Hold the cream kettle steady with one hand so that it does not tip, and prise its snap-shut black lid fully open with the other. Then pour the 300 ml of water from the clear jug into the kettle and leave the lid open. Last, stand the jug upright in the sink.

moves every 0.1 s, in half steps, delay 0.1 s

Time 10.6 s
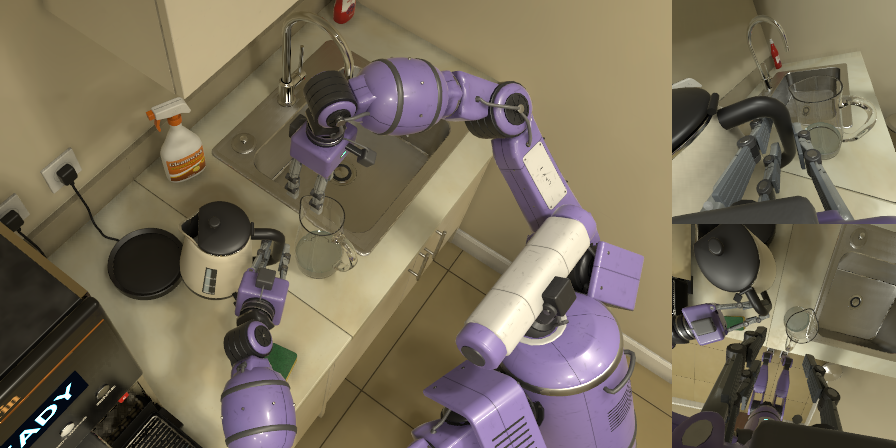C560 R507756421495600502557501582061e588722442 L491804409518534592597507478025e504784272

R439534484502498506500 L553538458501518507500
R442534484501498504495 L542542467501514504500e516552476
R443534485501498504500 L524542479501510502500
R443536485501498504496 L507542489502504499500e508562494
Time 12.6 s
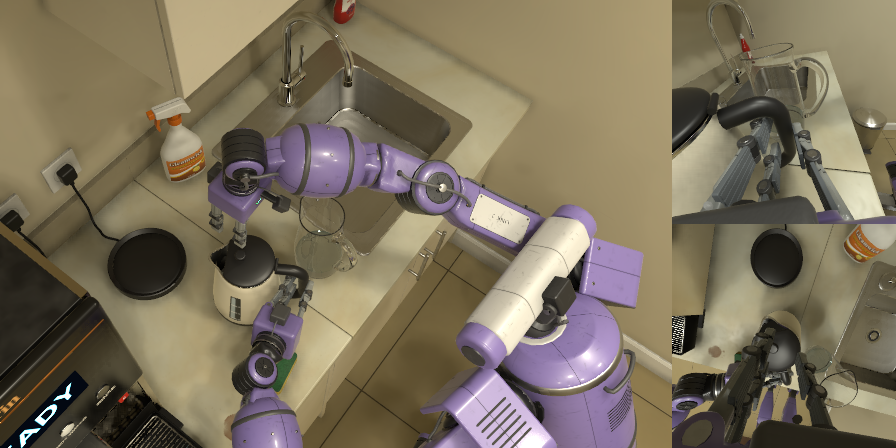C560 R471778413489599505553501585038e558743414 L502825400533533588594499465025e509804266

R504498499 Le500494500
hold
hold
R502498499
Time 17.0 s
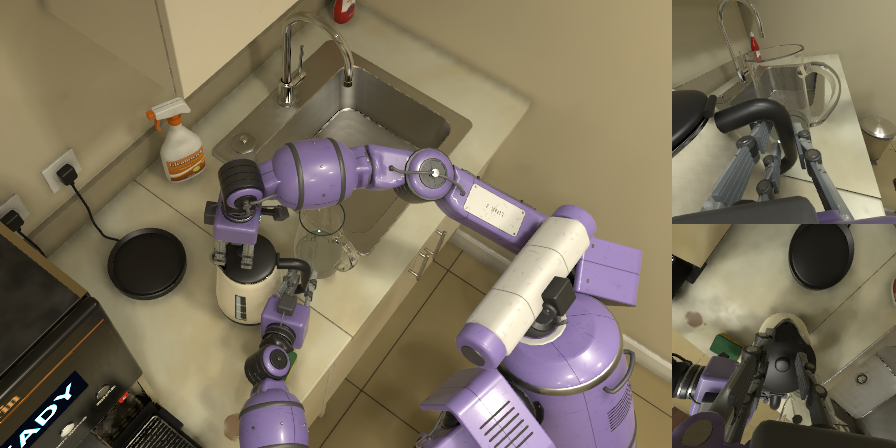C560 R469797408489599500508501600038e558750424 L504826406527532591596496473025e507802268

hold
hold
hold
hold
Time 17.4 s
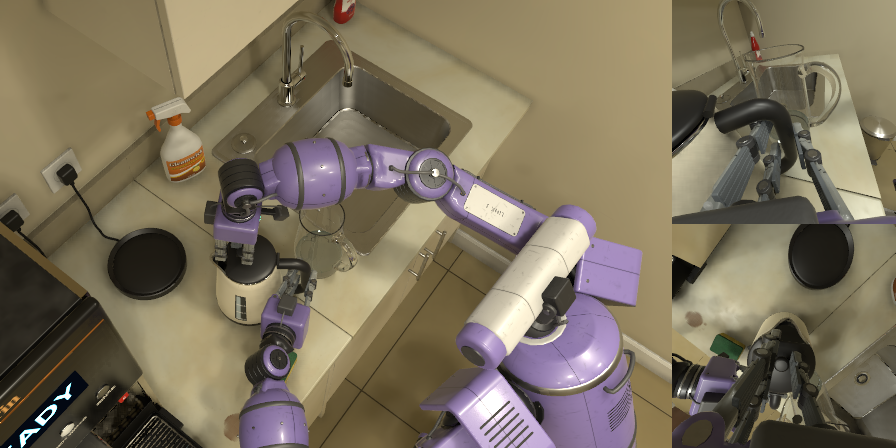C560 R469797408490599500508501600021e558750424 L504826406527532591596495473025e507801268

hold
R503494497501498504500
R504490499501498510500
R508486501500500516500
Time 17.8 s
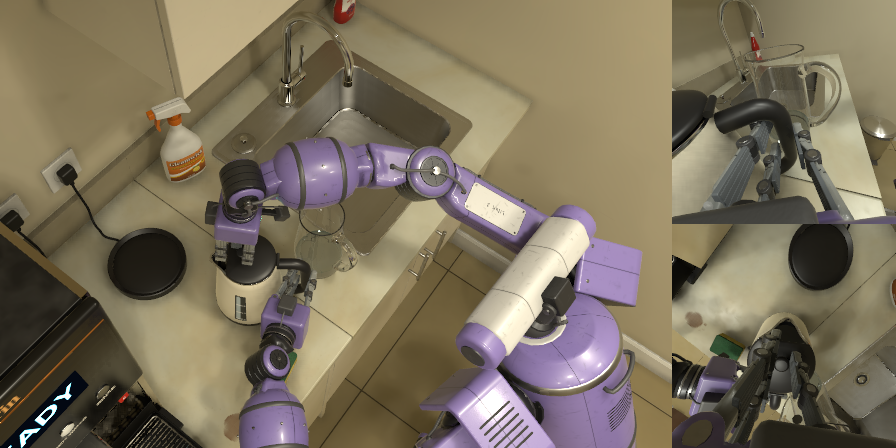C560 R469797408488599501508500600021e558749425 L504826406527532591596496473025e507801268

R510484502500500516500
R511480501500498518500 L502496499501498507500
R512476498500498521500e543466545
R516470500501498526500
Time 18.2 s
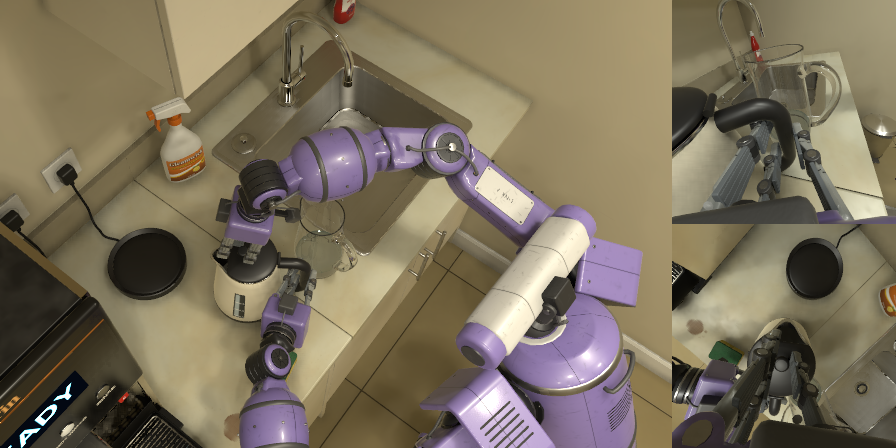C560 R471795408474597501508501600021e565744434 L504825407526533591596498473024e507800268

R518468500501500528500
R516474500500500518500
hold
hold
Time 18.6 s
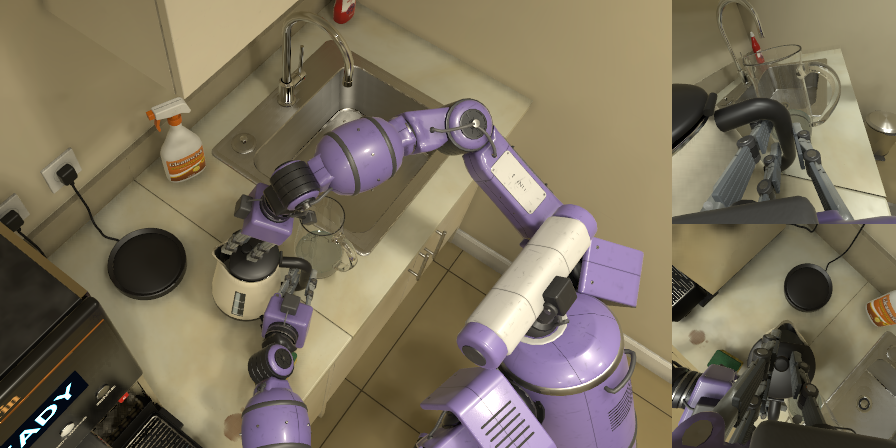C560 R474791408459591501508502600022e574738444 L504826406525533591596498474024e507799268

hold
R500500500500500497500 L503494500504500507500
R498502501499500493500 L503494500503500500500
R494506500499500490500 L502496499502500499500
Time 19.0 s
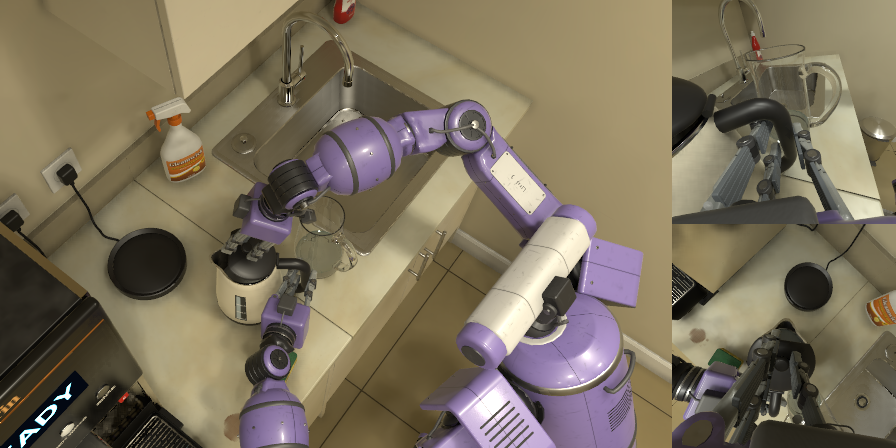C560 R473791408461592501508502600021e574738443 L505826406527532591596494474025e507801268

R494508500499500490500 L499500498502500496500
R496508498501500492500 L500500497503500495500
R497506497499500493500 L500502497502500490500
R497506497500498494500 L502502499501500486500
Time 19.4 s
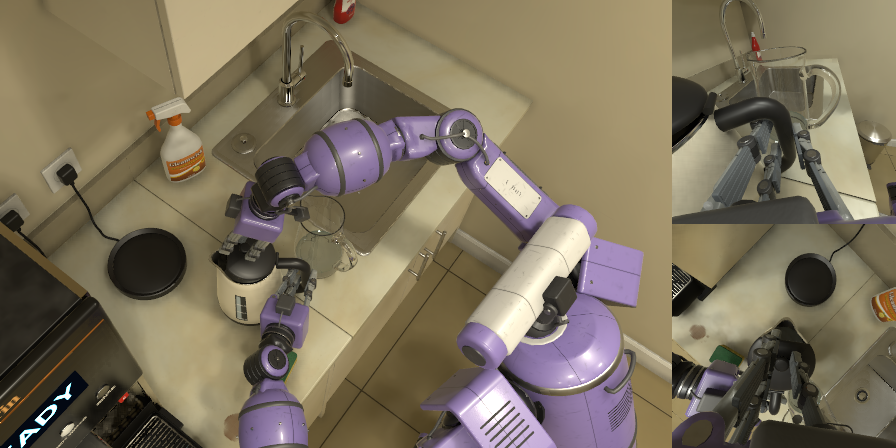C560 R472792408468595501508502600021e570740439 L505825406528531591596490474024e507802268

R500506497 L502504499500500484500
R505502496501498502500 L502504499500502484500
R507496496501498507500
R509492495500498513500
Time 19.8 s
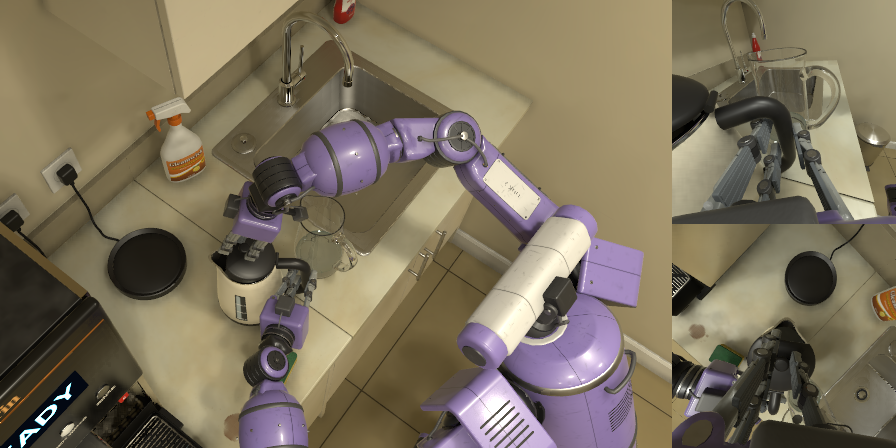C560 R472792409468595501508502600021e569741439 L505825406529530591596489473024e507803268

R510490497500498513500 L501504502
R512490498500498513500
R510490497500498513500
R507494496499498508500
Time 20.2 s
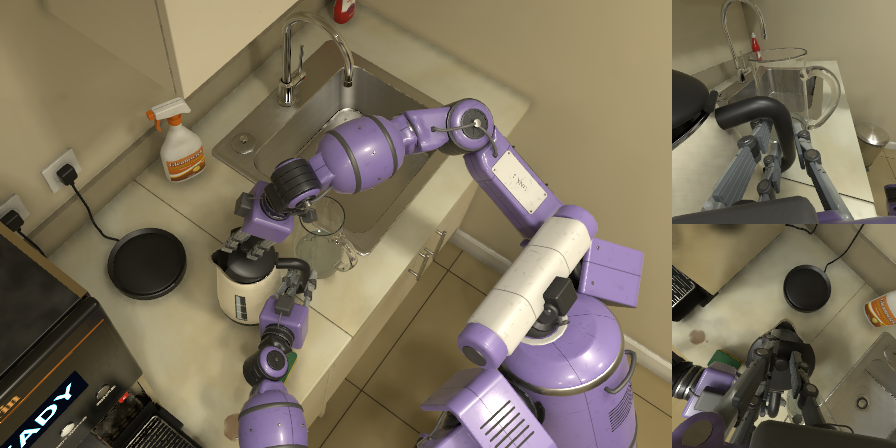C560 R474790409458591502508502600021e575738444 L505825406529530591596489473024e507803268

hold
R500500494
hold
R503500495498498501500
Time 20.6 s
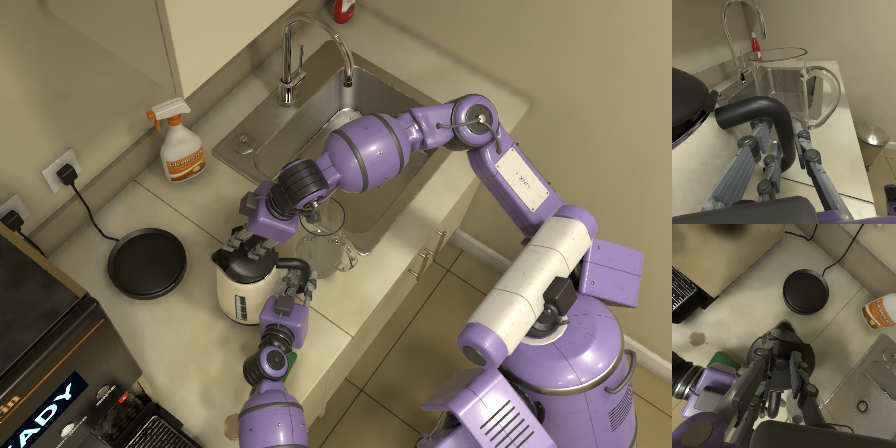C560 R474789409456590502508502600021e577737446 L505825406529530591596489474024e507803268

R509494495499500511500 L500504500501500492500
R516486497500500521500 L500502500500500494500
R521482498501498528500e553474531 L500502500500500497500
R526482496501498528500e554478533 L501502502500500500500
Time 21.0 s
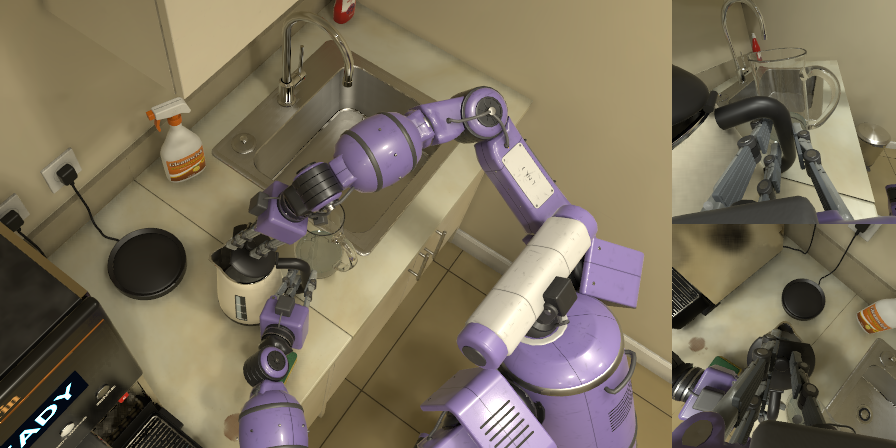C560 R477787409445584502508502600021e581735449 L505825406528530591596490474024e507803268

R527482495500498531500e549494540 L500500500500502503500
R527482495499498533500e546508545 L499498498501502504500
R529484497499498533500e543512542 L500498500500500506500
R531486497500498531500 L500498500500500506500
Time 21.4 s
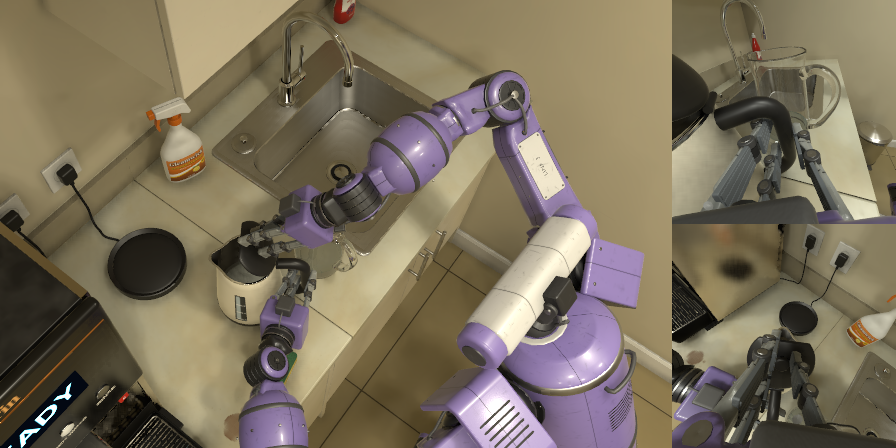C560 R482785408426568503507504600021e592733458 L504826406528530591596491474024e507803268

R531488497500498531500
R530488495500498531500
R529490497501498528500
R527492498501498526500
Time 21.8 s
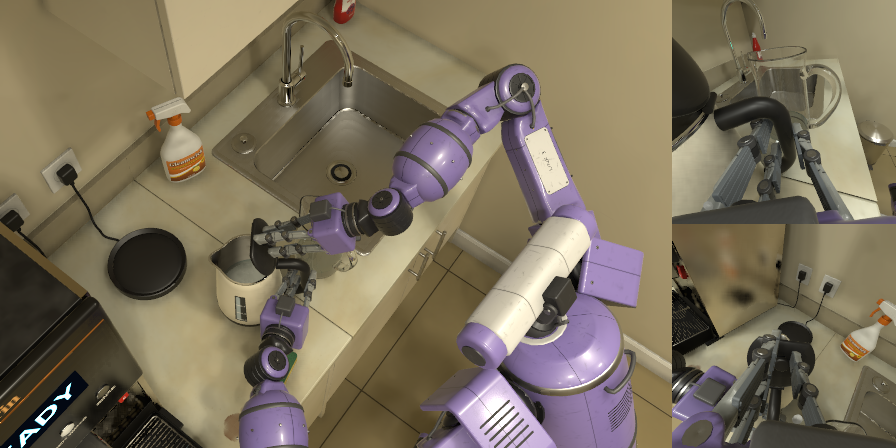C560 R489783408412547503506504600021e600737465 L504826406528530591596491474024e507803268

R524494498501498523500
R521494498501498523500
R520496499501498520500
R519496497500500516500
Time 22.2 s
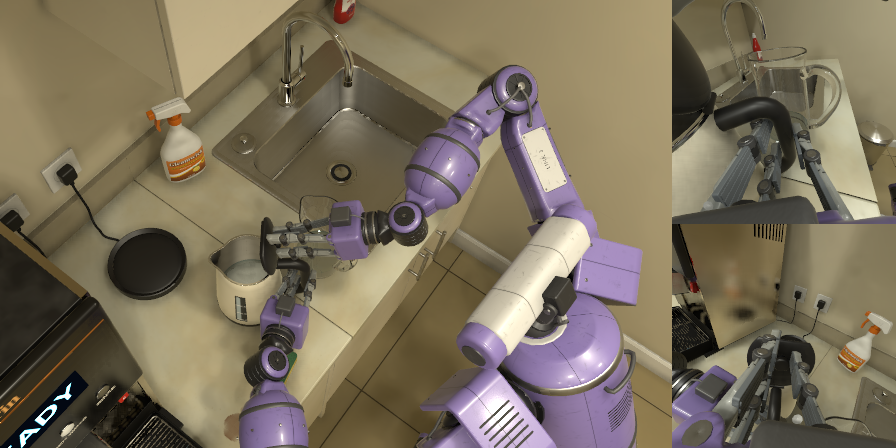C560 R494783408405531503505505600021e602744471 L504826406528530591596491474024e507803268

R514492498500500513500e505508506
R510494497501498507517
hold
R504494499
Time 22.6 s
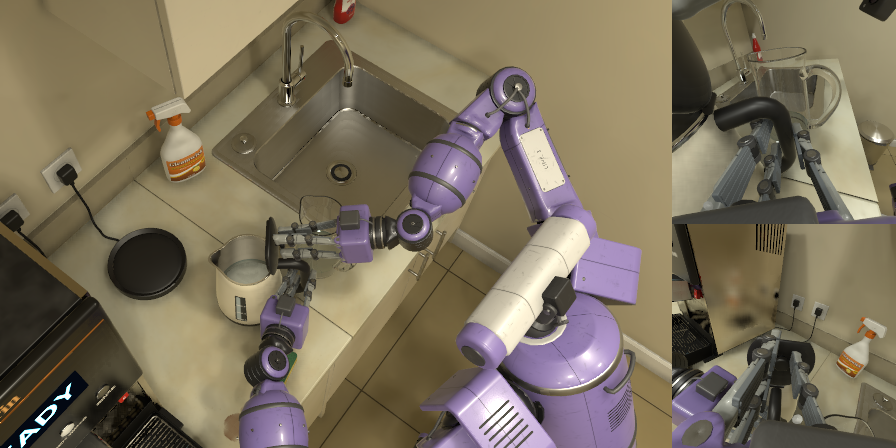C560 R496784408403524503504505600021e603747473 L504825406527530591596492474024e507803268

R504494499500500503500
L500496500
R500506500
hold
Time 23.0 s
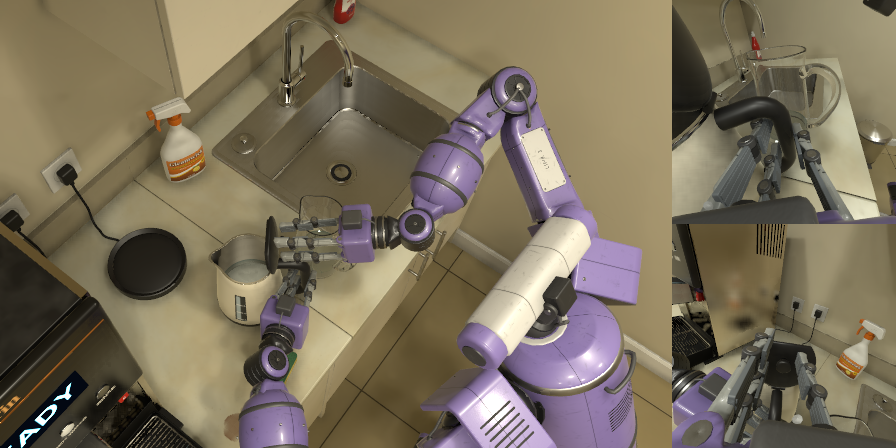C560 R496782407403523503504505600039e603747473 L505826406528531591596491473024e507803268

R511498501
R524494501
R537488500
R543486498
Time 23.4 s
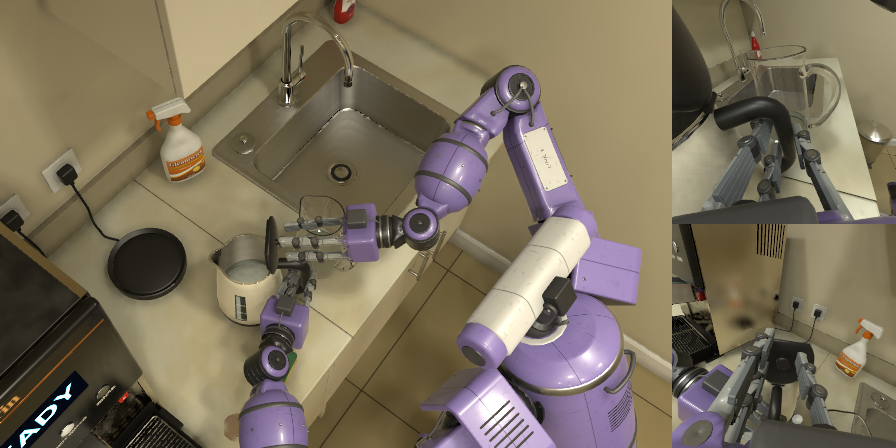C560 R500782407403523502504505600039e605747473 L505826406528531591596491473024e507803268

R540486498
R530490498
R514494498
hold
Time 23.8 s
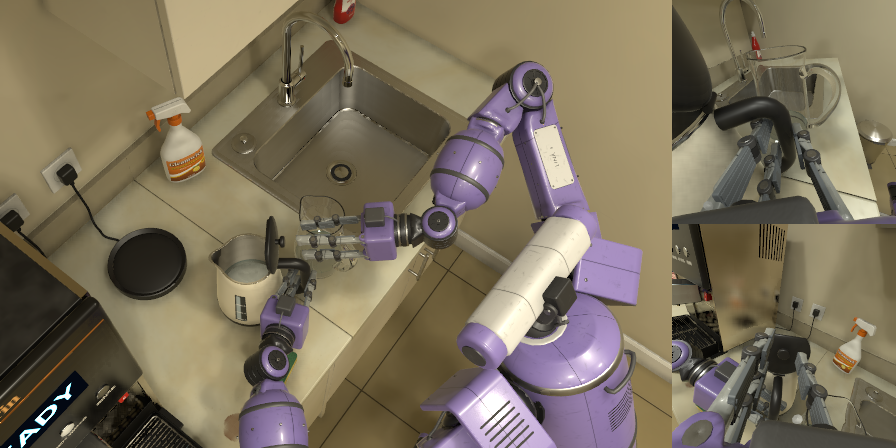C560 R507779407403523503504505600039e611745475 L505826406528531591596491474024e507803268

R500500500
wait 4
R500500500
hold
hold
hold
R507504518495496494517 L500486500502500509500
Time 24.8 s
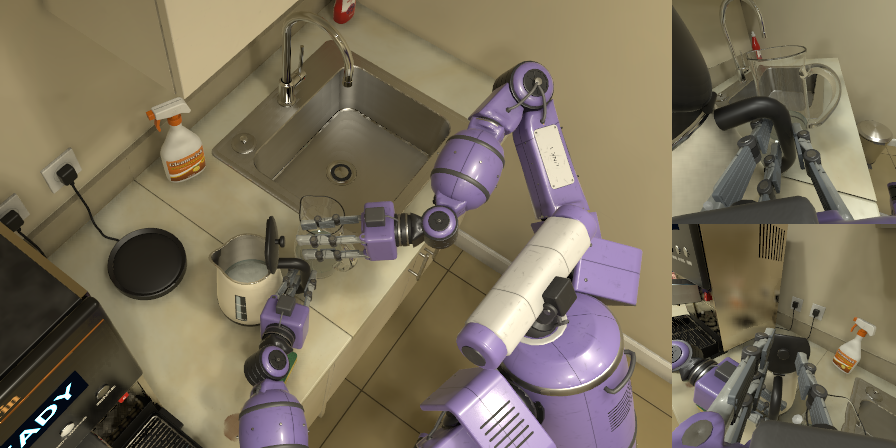C560 R507779407403523503504505600039e611745475 L505826406528531591596491474024e507803268

R515510540488494489540 L500474500503500513500
R525514560484488487540e601518530 L501458502504500520500
R531518571484480487540e624522529 L500448500503500529500
R533518567488472492540 L490436501504498533500
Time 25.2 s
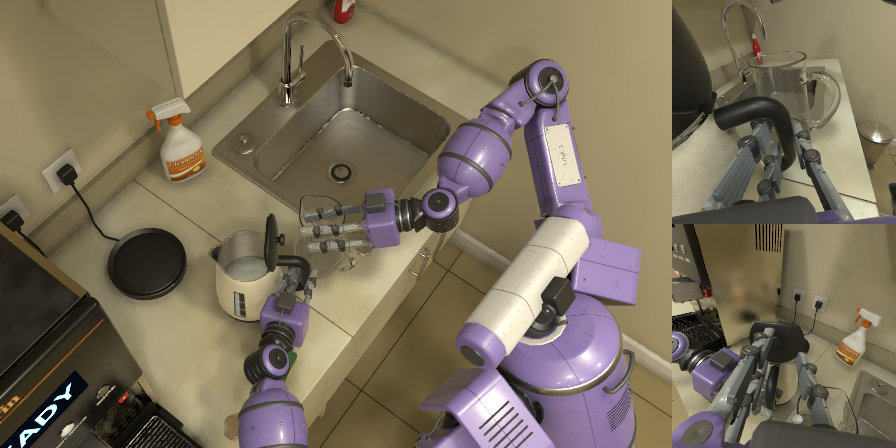C560 R509782415405530496500513599046e624747479 L504822406527531591596494474024e507800268

R531518555494468500539 L477432507506496532500
R528518542500466503500 L449440517505488525500e490460516
R524514532502468506500 L431450524504484515500e485472523
R514502520502480506500 L450468516505488512500e490484516
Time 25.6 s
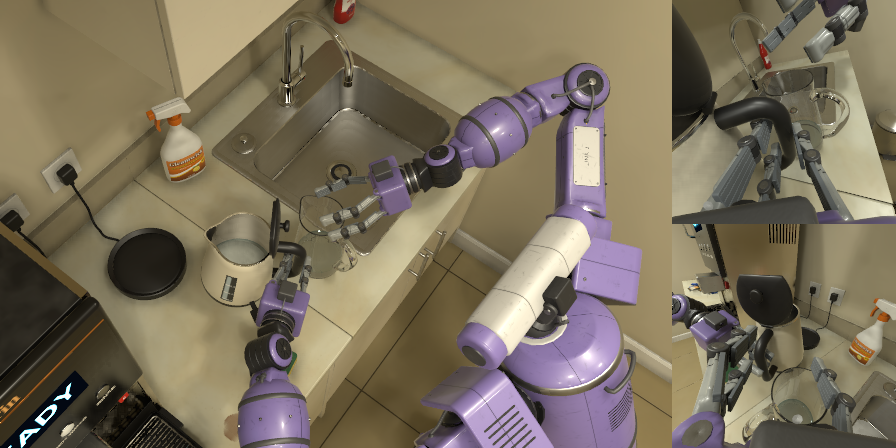C560 R516786427409532473477518596093e646752482 L499810409518534592597508478024e506791269

L484484503e498490507
Re498486494 Le502494499
L502492496
R502500499e496488495
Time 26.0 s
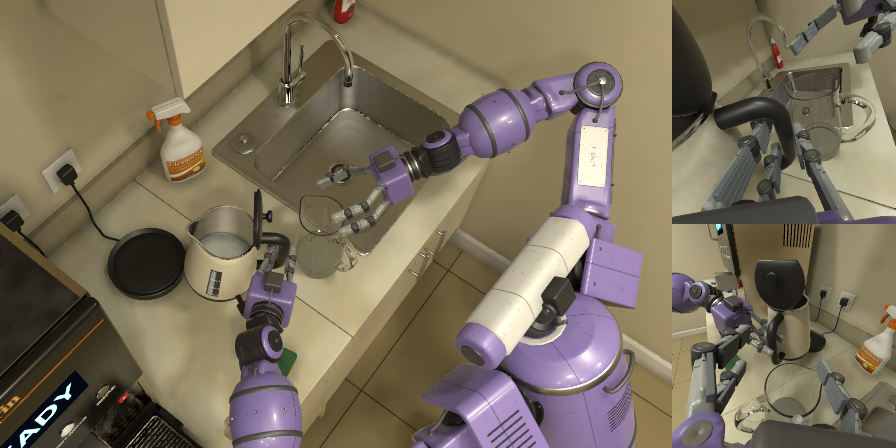C560 R517786430411529465468516594102e650749480 L493807411513533594598508483024e504789271

R502502499500500500506e496488495 L499494498501500510500
R506502508500490503500 L478482508501494510500
R518508521502478506511 L444466521502484512500
R524512535504470507500 L422454535502478512500
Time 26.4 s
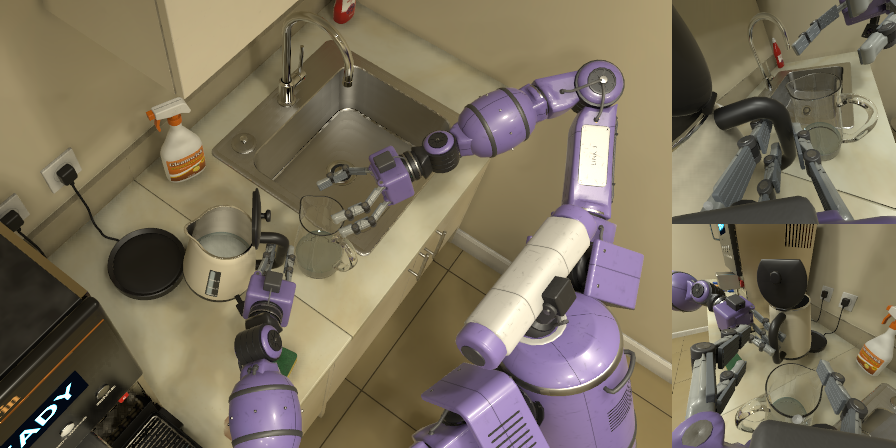C560 R518787430412529462466516593104e650747479 L491806411512533594599508485024e504789272

R525514536504466507505 L419456540502474512500e478476542
R524514535504466507500 L424462541502472512500e479470544
R526514533504466507506 L430466538502470512500e481474545
R524518532504466507500 L436468539502470512500e480486548
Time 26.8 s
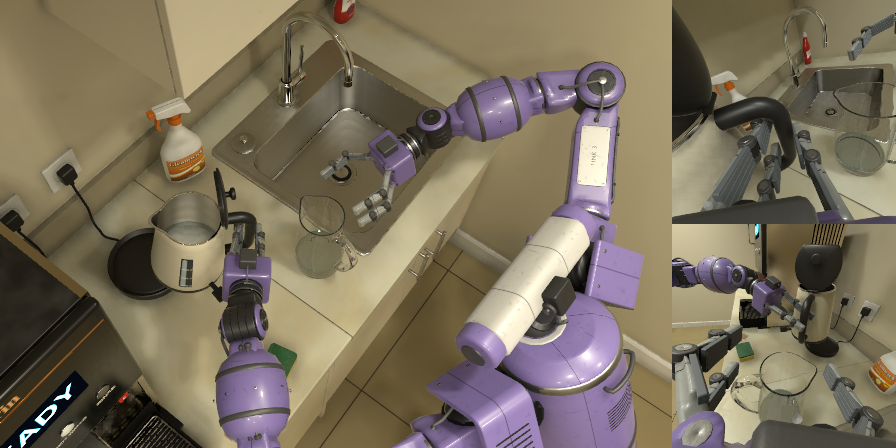C560 R523790438422525443444511582118e652749480 L473799420494533594600508504024e499785281

R522526532504466507505 L441474539501472510500e480494551
R516536528505468509500 L443476541501472510500
R508550525505470506500 L443480541499470511500
R499560517505478503500 L444486539499470511500
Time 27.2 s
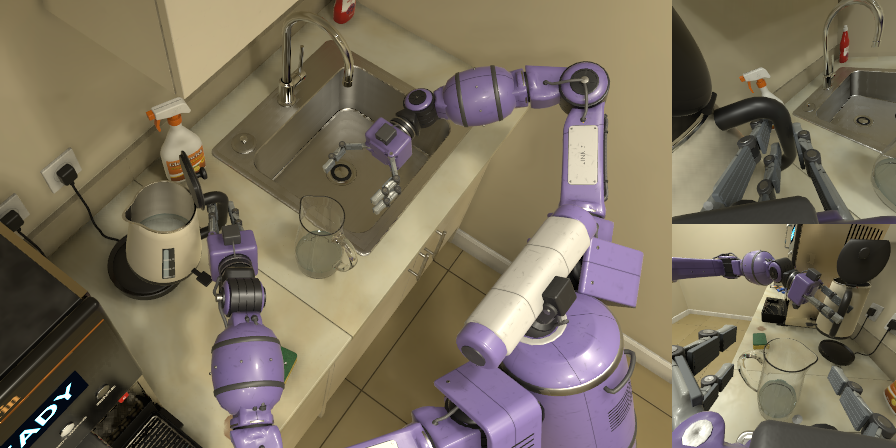C560 R527796445438524426424504565128e644751482 L460794429473533591596508526024e495784292

R488562508504488502500 L446492538501472510500
R486560502506494500500 L447504537499472508500e486524570
R484560500504496499500 L449512538496470508500
R486552499503498500500 L449524538495470510500
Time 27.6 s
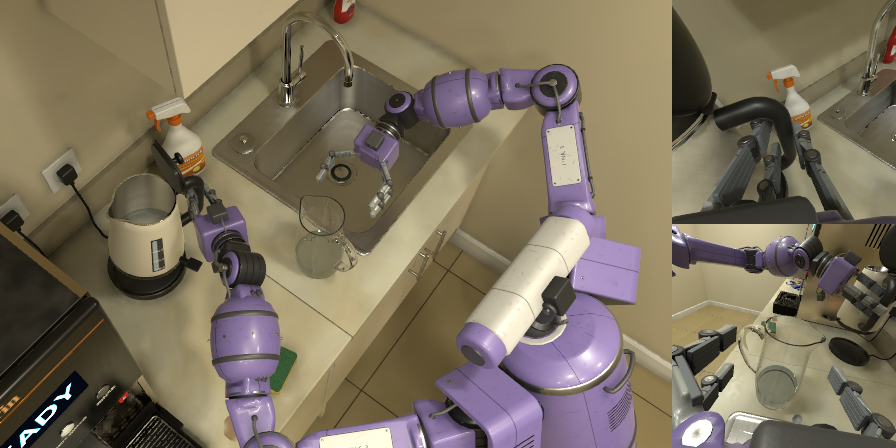C560 R525809448447526419417501555128e633756483 L447794438454532583588508546024e491791306

R487542498503498500500 L450532537496472511500
R494526500e480502498 L452540536495472510500
R499510498e489500499 L452542536494470508500
Re499496498 L459536532494474508500
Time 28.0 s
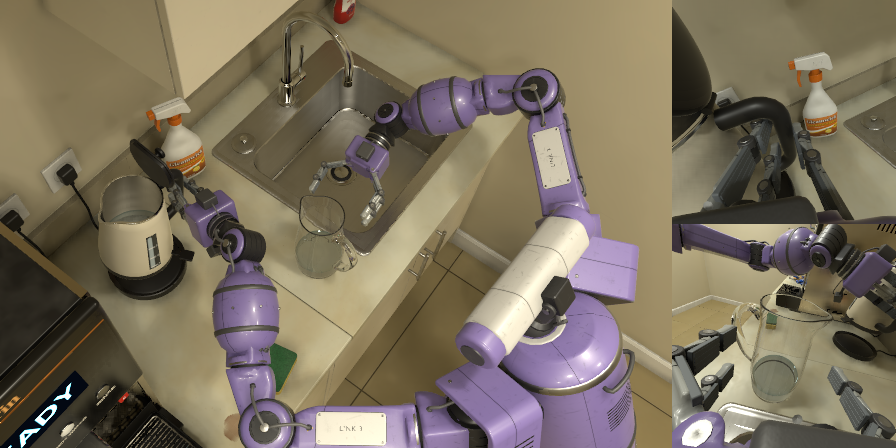C560 R522819448448527419416500554128e626759484 L435802447437531571576508564024e490800322

L469528526494480508500
L482516513494486508500
hold
hold
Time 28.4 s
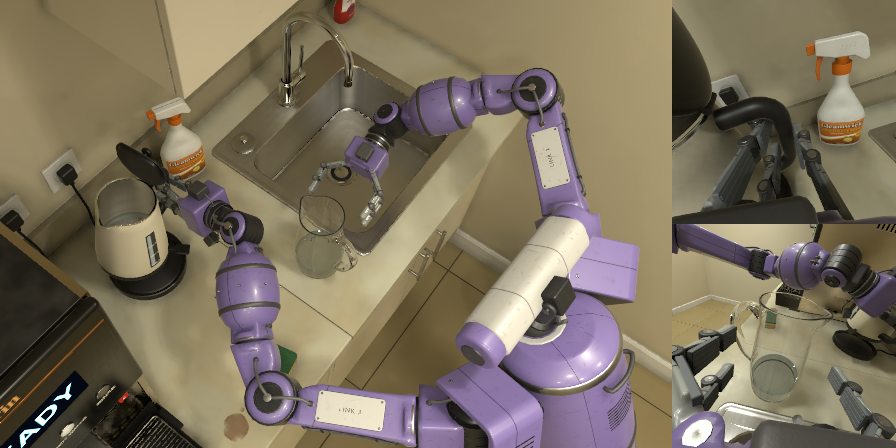C560 R522819448448527419416500554128e625759484 L427810453426531560565507576024e492805335

hold
L504494499488500508500
L503494500487500506500
L504494499488500505500
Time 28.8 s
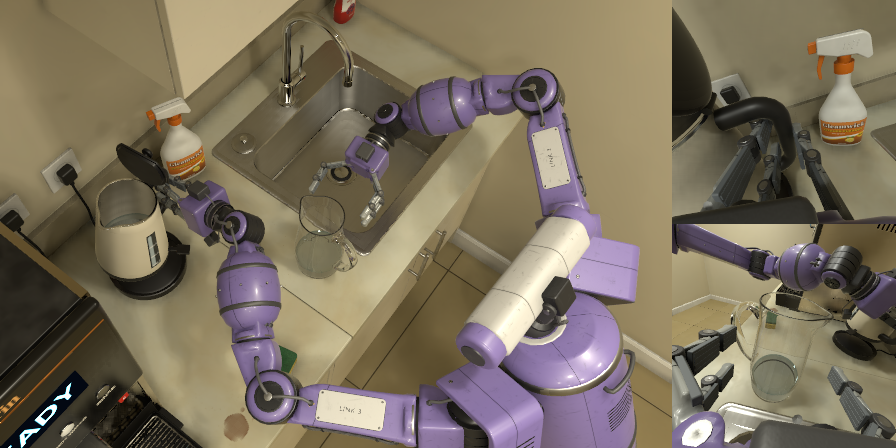C560 R522819448448527419416500554128e625759484 L427810453426531560564508576024e492805335

L505500496e499490498
L507506496494500502500e500498494
L510514497499500498500e502510493
L513520497502500496500e502514490
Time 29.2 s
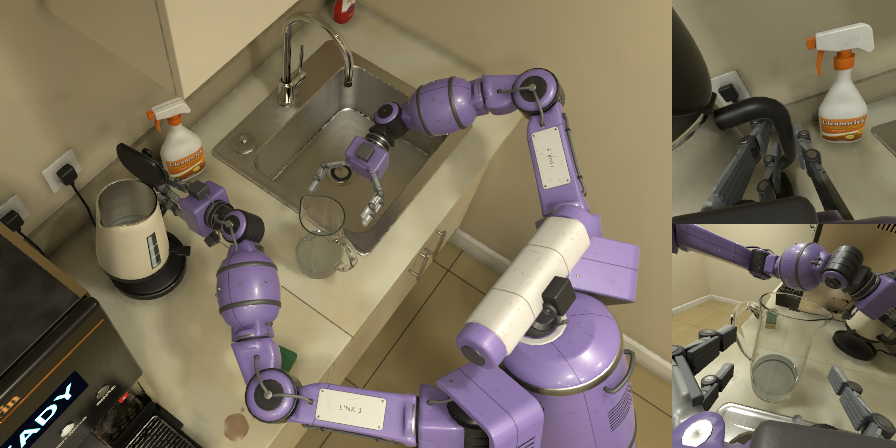C560 R522819448448527419416500554128e625759484 L427812453427533559565507576024e492805335

L512522495500500497500e502514490
L509520495497500500500e502510493
L507518496494500502500e502506496
L506514498e502504499
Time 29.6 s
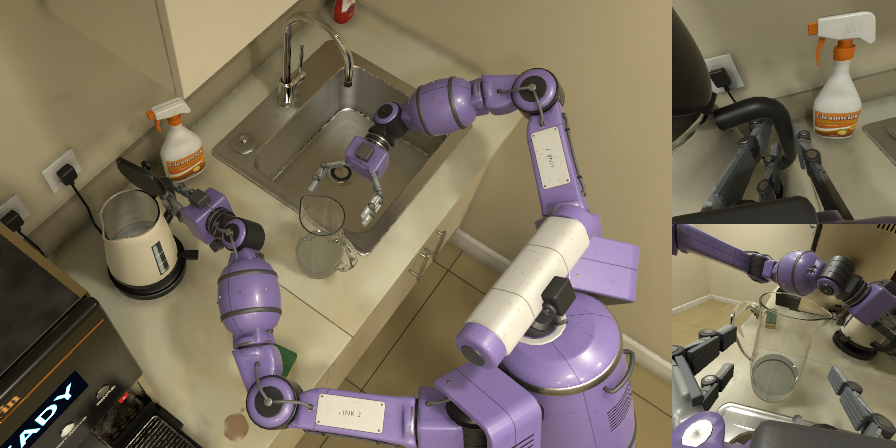C560 R522819448448527419416500554128e625759484 L429818452429535561565498576024e493809333

L504508499e502502499
L503502497e502500499
L503496497e500496500
Le499494498
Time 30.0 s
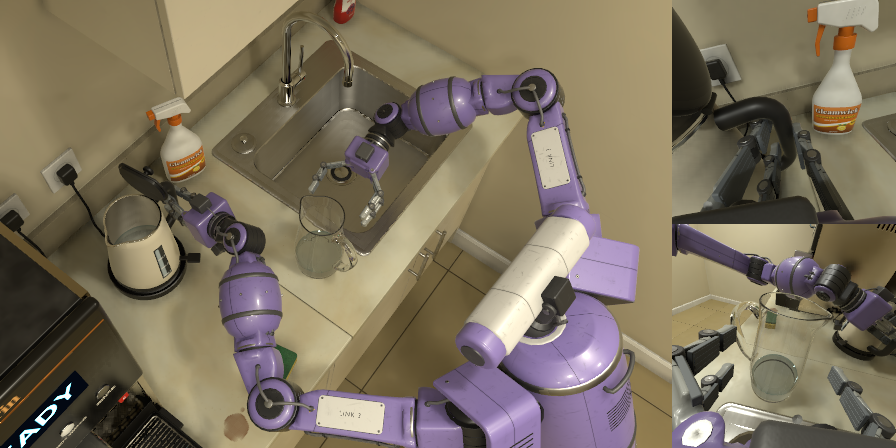C560 R522819448448527419416500554128e625759484 L429822452429535562565498576024e493811333

Le498490501
hold
hold
hold
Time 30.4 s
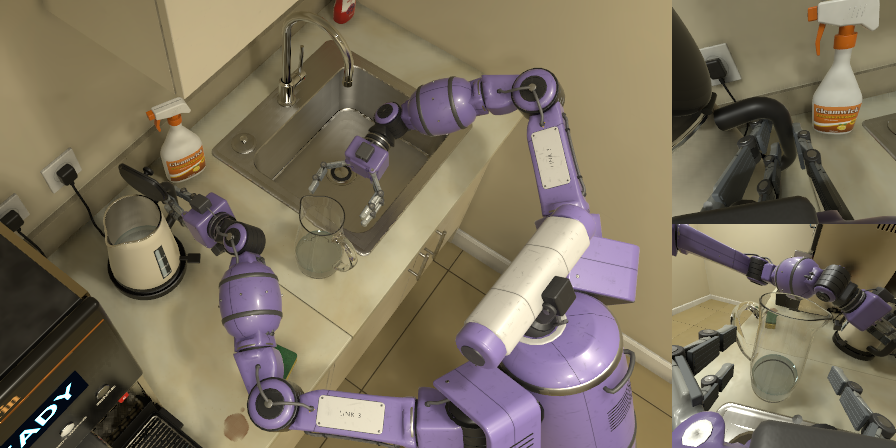C560 R522819448448527419416500554128e625759484 L429822452429535561565498576024e493811333

hold
hold
hold
R497502487 L505494496494500505500
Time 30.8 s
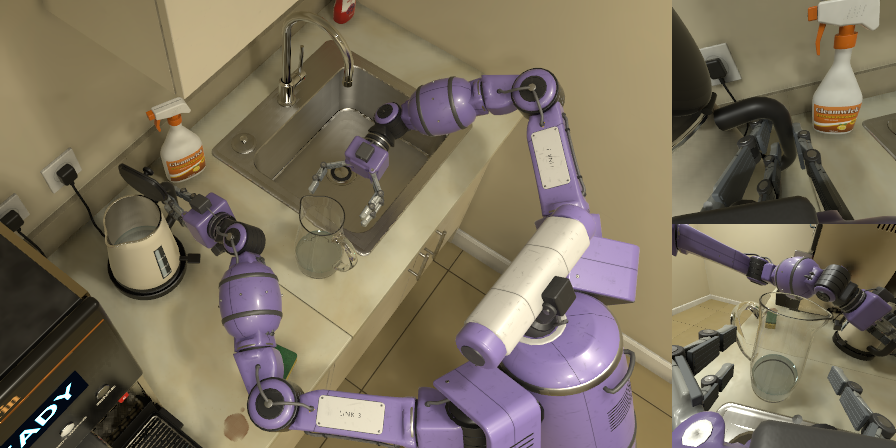C560 R522819448448527419416500554128e625759484 L429822452429535561565498576024e493811333

R491506474500502500500 L503496495495500504500
R485508463 L500498494497500505500
R480510462500502500500 L500498494497500505500
R478512461
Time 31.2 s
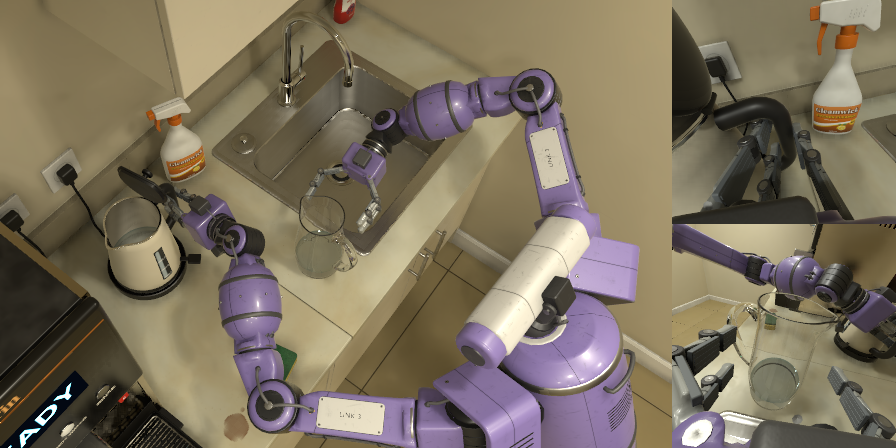C560 R519820443448527419416500555128e624759484 L429822452430534562565495576024e493812332

R479512463
R479510466
R480510464
R483508470
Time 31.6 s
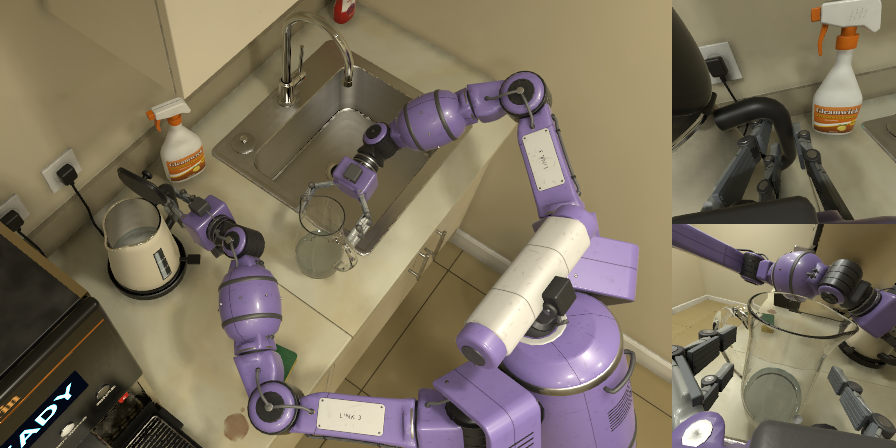C560 R514823435447527420416501555128e618761483 L429822452430534562565495576024e494812332

R488506479501502502460 L502502499502500499518
R497502490501502502460
R500500497500500500460
hold
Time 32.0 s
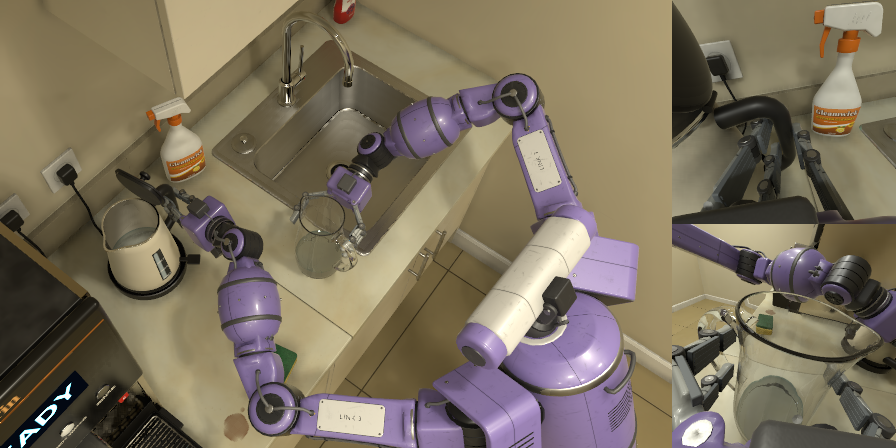C560 R511825430446527420417500556128e616762483 L429822451430534564565492576024e494813332

hold
R500500500500500500460
R500500500500500500460
hold
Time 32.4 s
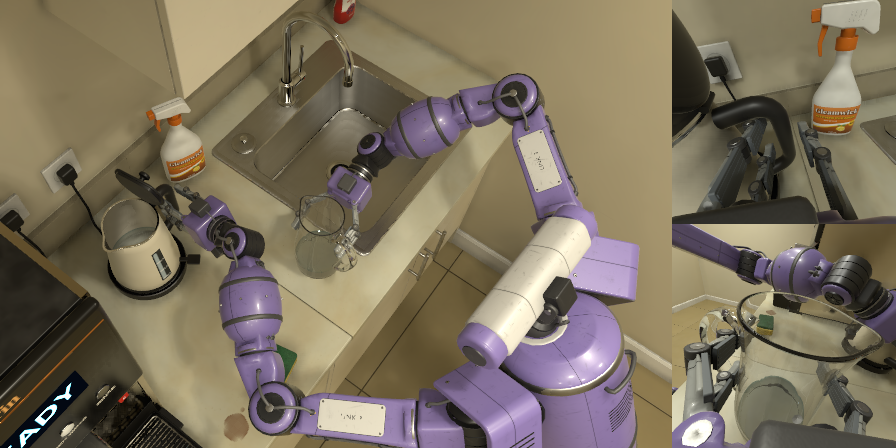C560 R512825430447527420417500555107e615762483 L429822452430534563565494576042e494813332

L502500499e497492497
L512494490
L525488476
L538482465
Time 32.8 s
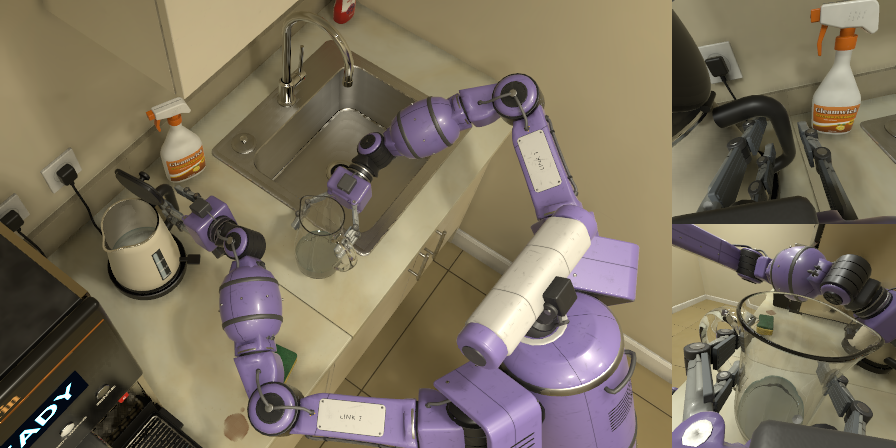C560 R512825430447527420417500555107e615762483 L430822451430534563565494576042e493812331

R500498500 L548476457
R500492500 L554474452
R500482500 L558472448499500498500e496482446
R500470500 L563472436496500498500e497472437
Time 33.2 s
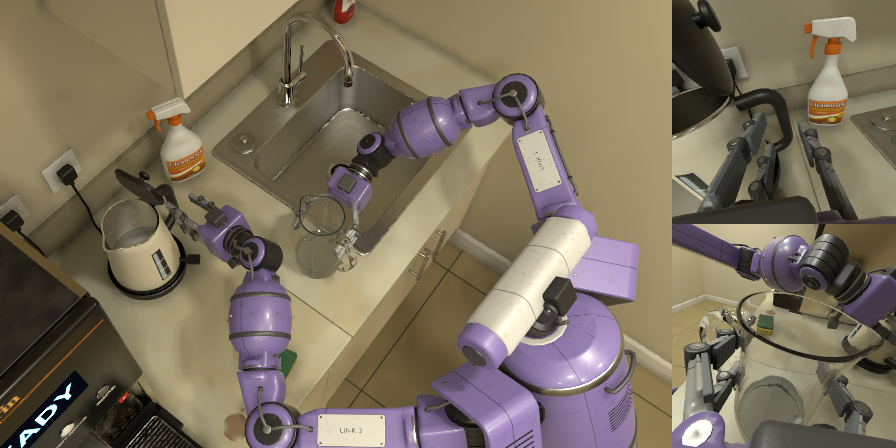C560 R512825430447527420417500555107e615762483 L440817442430534563565494576042e492811320

R500458497 L566472420493498495500e499466430
R503454497 L560482404488496489500e502458425
R502454499 L550494398481496484500e505448420
R500460500 L541500394479496481500
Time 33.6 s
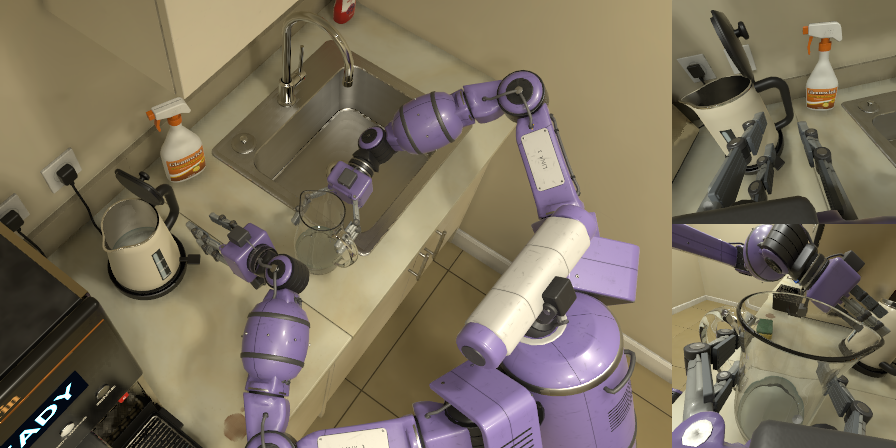C560 R512818430447527420417500555107e617759482 L454812425430540560563496577042e492804305

R500464500e505478493 L539506391478496480500
R500468500 L537504390478496480500
R502474499 L539502388478496480500
R502484499 L539504388476496481500
